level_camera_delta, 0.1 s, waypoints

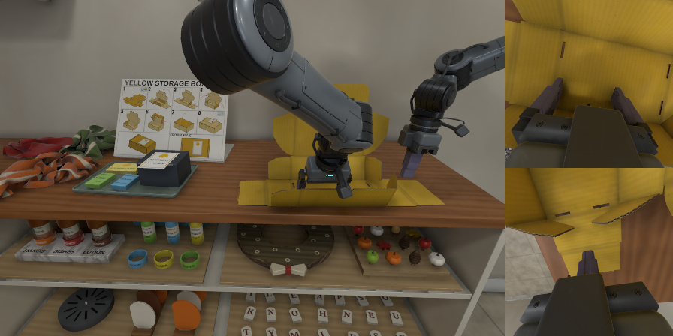R 419 323 671, -9 100 0, 1 0 100, 0. L 178 363 643, 0 88 47, 100 0 0, 94. Base. Camera 383, 0 41 91, 100 1 0

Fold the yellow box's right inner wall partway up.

R500500501500500500501 L500510503500500500500 B500500500
